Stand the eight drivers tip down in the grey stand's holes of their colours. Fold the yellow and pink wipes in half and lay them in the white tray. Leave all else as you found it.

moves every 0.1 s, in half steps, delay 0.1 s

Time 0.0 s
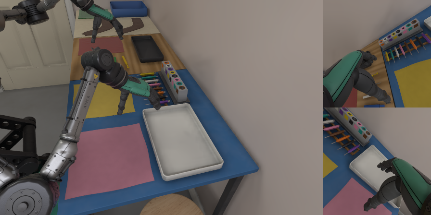C540 R488613380500600501590500544096t515488623i521606624m504606625r487607622l472604602e442609300 L450589461501600500411501455096t515512623i521394624m504394625r488393622l472396602e363578495

hold
R500492500 L498492500e506512493
R498476500e492492511 L498478498e514524480
R498466500500500498500e487486516 L498468498500500498500e519528469
R498474500e485488515 L498474500e519528465
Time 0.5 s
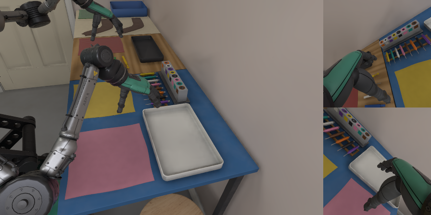C540 R488608381501600501590499544096t515488623i521606624m504606625r487607622l472604602e440607302 L450585461502600500411501455096t515512623i521394624m504394625r488393622l472396602e366581492

R500492500e487500514 L500492500500500502500e519534469
R502502500500500502500 Le515528478
hold
hold
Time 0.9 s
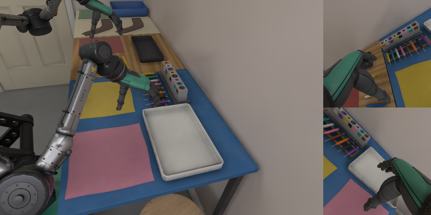C540 R488608380500600501590500544096t515488623i521606624m504606625r487607622l472604602e439607304 L450584461501600499411500455096t515512623i521394624m504394625r488393622l472396602e368586487

R498498500
L498498500
B501493491
B503481475
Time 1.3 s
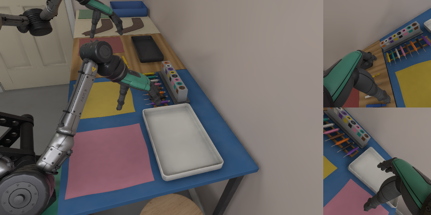C540 R488607379500600500590500543096t515488623i521606624m504606625r487607622l472604602e439607302 L450584461501600500410501456096t515512623i521394624m504394625r488393622l472396602e370586486

B506468457
B507458443
B507452436
B507452437
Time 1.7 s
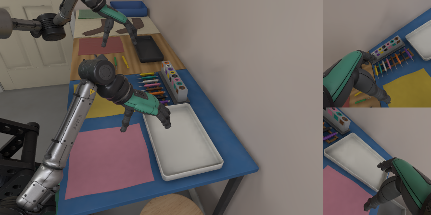C540 R498608344500600500596500529096t515488623i521606624m504606625r487607622l472604602e437607276 L473585430500600499405500470096t515512623i521394624m504394625r488393622l472396602e396586468

B507459445
B505469458
B503483475
hold
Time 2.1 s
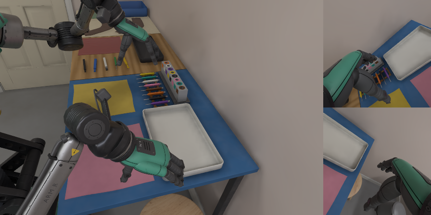C540 R501608313500600501599500517096t515488623i521606624m504606625r487607622l472604602e432607254 L488584401500600500402500482096t515512623i521394624m504394625r488393622l472396602e417586450

hold
hold
hold
hold
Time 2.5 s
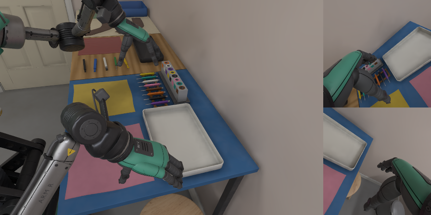C540 R501607315500600500599500517096t515488623i521606624m504606625r487607622l472604602e432607255 L487584403501600499402501482096t515512623i521394624m504394625r488393622l472396602e416586450

hold
hold
hold
hold
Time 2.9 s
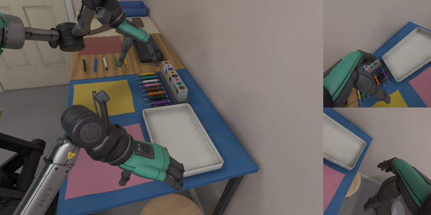C540 R501608314500600501599500517096t515488623i521606624m504606625r487607622l472604602e432607254 L487584402501600500402501482096t515512623i521394624m504394625r488393622l472396602e417586450

hold
E502499
E519491
E548478
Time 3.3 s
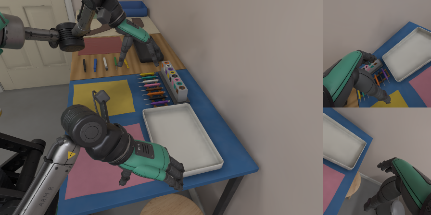C540 R501608314500600501599500517096t515488623i521606624m504606625r487607622l472604602e432607254 L487584402501600500402501482096t515512623i521394624m504394625r488393622l472396602e417586450

E581463
E602453
E604452
E585461
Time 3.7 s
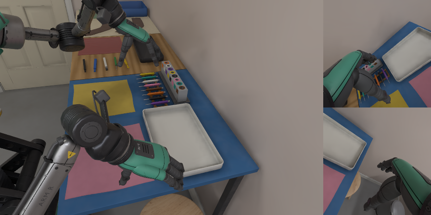C540 R501608314500600501599500517096t515488623i521606624m504606625r487607622l472604602e432607254 L487584402501600500402501482096t515512623i521394624m504394625r488393622l472396602e416586450

E553476
hold
hold
hold
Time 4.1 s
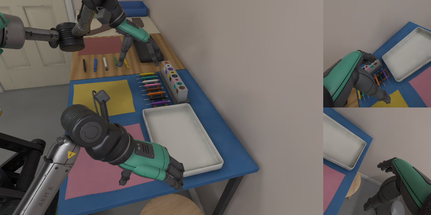C540 R501608314500600501599500517096t515488623i521606624m504606625r487607622l472604602e432607254 L487584402501600500402501482096t515512623i521394624m504394625r488393622l472396602e417586450

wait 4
Lr500504501
Li501500500m501500500r500524499l501512505
Li502500500m502500500r501558481l504543504
Li502500500r502560455l507563481
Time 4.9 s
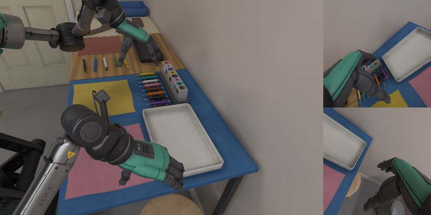C540 R501608314500600501599500517096t515488623i521606624m504606625r487607622l472604602e432607254 L487584402501600500402501482096t515512623i522394624m505394625r487409622l473403606e417586450

Lr503538450l505550456
Lr501511466l503523457
Lr501501488l500502475
hold
